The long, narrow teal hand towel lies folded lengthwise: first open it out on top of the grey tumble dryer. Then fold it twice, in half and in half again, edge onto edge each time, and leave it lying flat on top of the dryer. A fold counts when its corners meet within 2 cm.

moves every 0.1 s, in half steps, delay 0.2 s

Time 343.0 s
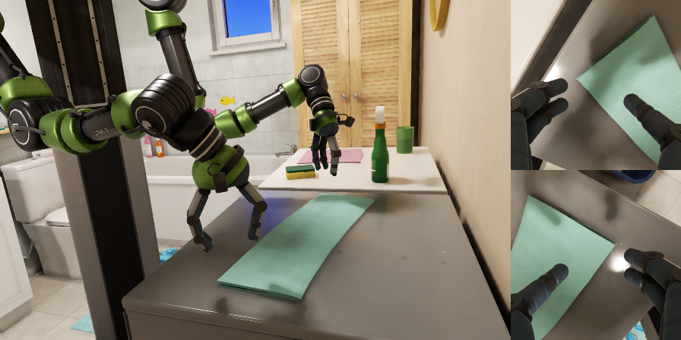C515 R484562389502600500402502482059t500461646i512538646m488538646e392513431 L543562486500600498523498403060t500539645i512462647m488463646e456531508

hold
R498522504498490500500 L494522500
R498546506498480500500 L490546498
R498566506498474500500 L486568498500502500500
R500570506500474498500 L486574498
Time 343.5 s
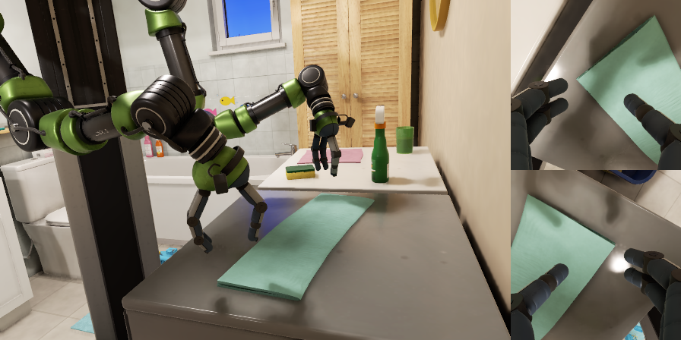C515 R484564389502600500402502480059t500461646i512538646m488538646e392513431 L543563486500600498523498403060t500539645i512462647m488463646e456531508

R500564504500478498500 L488568500
R498556504 L490556500
R498542502500492500500 L492544500500502498500
R496532502 L494532500
hold
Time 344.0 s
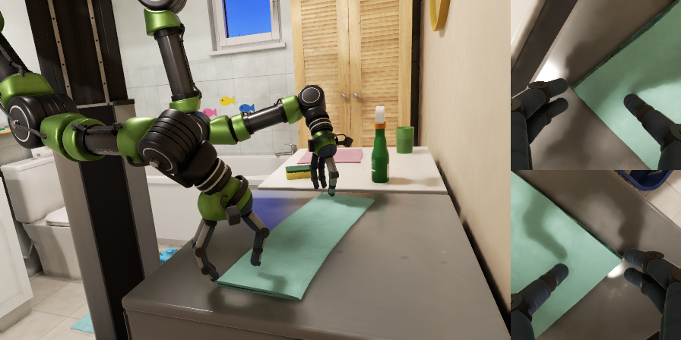C515 R484577389502600500406502466059t500461646i512538646m488538646e393511429 L541576486499600498522498402060t500539645i512462647m488463646e452532508

R496510502 L498508500
Rt500499500 L498502500500500500500
hold
hold
hold
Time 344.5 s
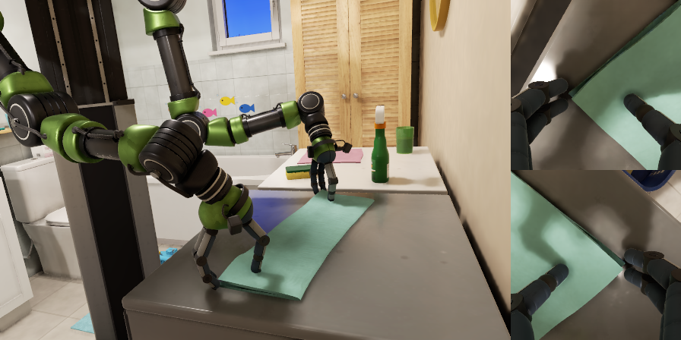C515 R484579389502600500406502465059t500461645i512538646m488538646e394510429 L541580486500600497521497402060t500539645i512462647m488463646e451532508

hold
Rt500498500
R498502502t500505500i500495500m500495500 L498498500t500495500i500505500m500505500
R500498504 L500496498
R502496504 L500494496i500505500
R504496504t500505500i500495500m500495500 L500496494t500495500i500505500m500505500
R504498504t500505500i500495500m500495500 L500496494t500495500i500505500m500505500
R504498504t500505500i500495500m500495500 L500496492t500495500i500505500
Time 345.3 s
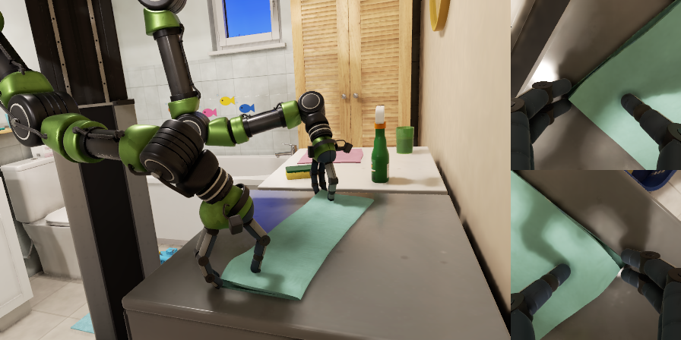C515 R485579390503600500406502465052t500464645i512534646m488534646e394510429 L541579485500600497521497402052t500536645i512466647m488467646e451532508

R504500504t500505500i500495500m500495500 L500498492t500495500i500505500m500505500
R504500504t500505500i500495500m500495500 L498498492t500495500i500506500m500505500
R504500504t500505500i500495500m500495500 L498498494t500495500i500505500
R504500504t500505500i500495500m500495500 L498498494t500495500i500505500m500504500
R504500504t500505500i500495500m500495500 L500498494t500495500i500506500m500504500
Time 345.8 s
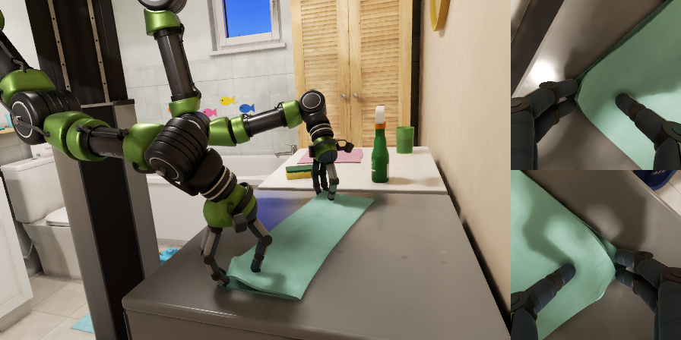C515 R486579390502600500406502465040t500470645i512527647m488527647e396509429 L541579484500600498521498402039t500529645i512473647m488473646e451532508

R504500504t500505500i500495500m500495500 L500500492t500495500i500506500m500504500
R504500504t500505500i500495500m500495500 L500500492t500495500i500506500m500504500
R504500504t500505500i500495500m500495500 L500500492t500495500i500506500m500504500
R504500504t500505500i500495500m500495500 L500498494t500495500i500506500m500504500
R506500504t500505500i500495500m500495500 L500498494t500495500i500506500m500504500
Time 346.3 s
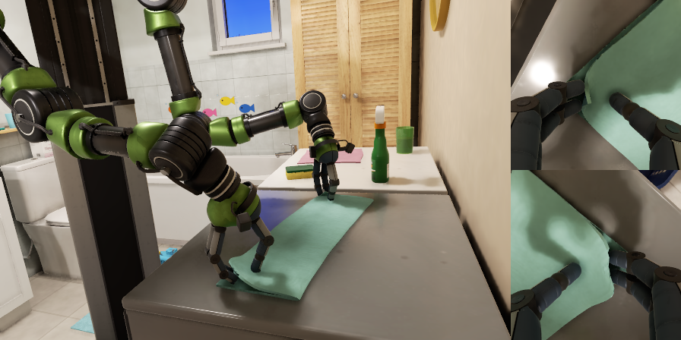C515 R488579391502600500406502465027t500476645i512520647m488520647e397508429 L541579482500600498521498402026t500523645i512481647m488478646e452532508

R506500504t500505500i500495500m500495500 L500498494t500495500i500506500m500504500
R506500506t500505500i500495500m500495500 L500500492t500495500i500506500m500504500
R504500504t500505500i500495500m500495500 L500500492t500495500i500506499m500504500
R504500504t500505500i500495500m500495500 L498500492t500495500i500506499m500504500
R504500504t500505500i500495500m500495500 L498498492t500494500i500506500m500505500
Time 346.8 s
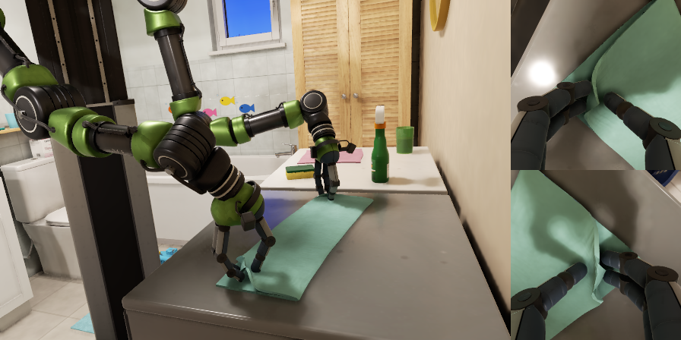C515 R489579391502600500406502465014t500483645i512513647m488514647e398507428 L542579481500600498521498402013t500516646i512489647m488484646e452532507

R504500504t500505500i500495500m500495500 L498498494t500494500i500505500m500505500
R504500504t500505500i500495500m500494500 L500498494t500494500i500505500m500505500
Rt500505500i500494500m500494500 Lt500493499i500507499m500505500
Rt500501500i500493499m500492499 Lt500492499m500505500
Ri500492498m500496498 Lt500498499i500503499m500505500
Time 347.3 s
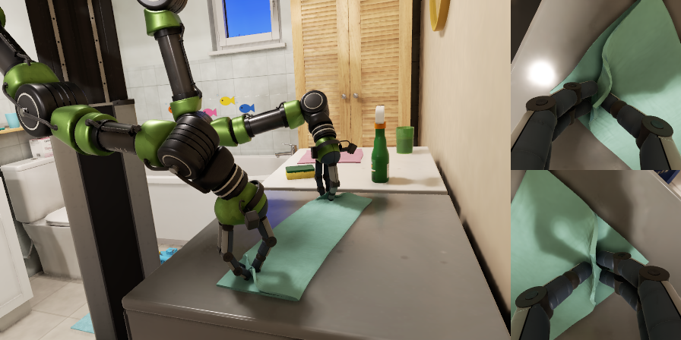C515 R490579392502600500406502465004t500488646i512509647m488509648e399506428 L542579479500600498521498402002t500511647i512493648m488490647e453532507

Rt500506497i500494497m500493497 Li500503498m500506500
Rt500510496i500493496m500491496 Lt500498498m500506499
Rt500511496i500493496 Lt500496498i500505498
L498500500t500492497i500507497m500504498
Lt500489496i500509496m500506497
R496494502 L498494500
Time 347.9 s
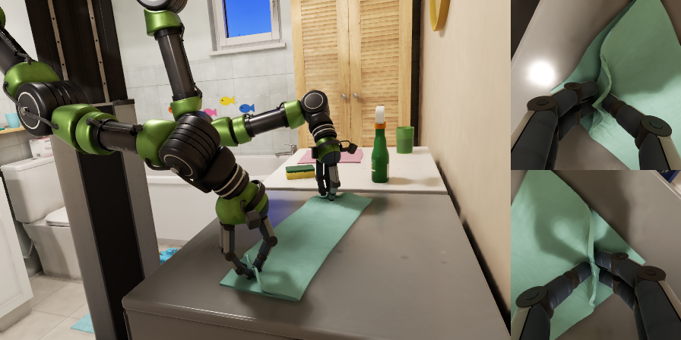C515 R491579392502600500406502465002t500488646i512507647m488508648e400505428 L542579479500600498521498402000t500510647i512494648m488494647e453532507

R496482502 L498482500
R496470502 L498470502
R498460502 L498460502
R498456500 L498456502
R498456502 L498454502
R496462502 L498460502
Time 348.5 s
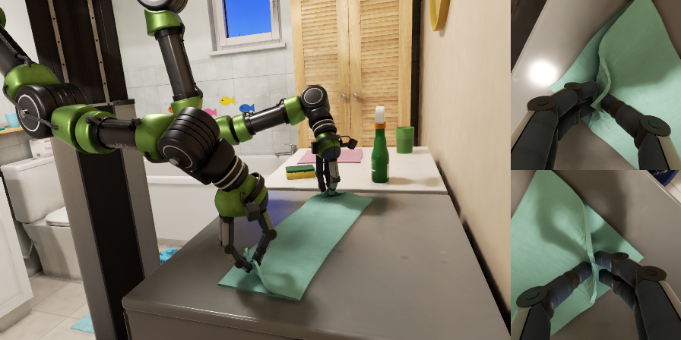C515 R491575392502600500406502465002t500488646i512507647m488508648e399506429 L542575479500600498521498402000t500509647i512494648m488494647e453532507

R496474502
L498486500
R498492500
hold
hold
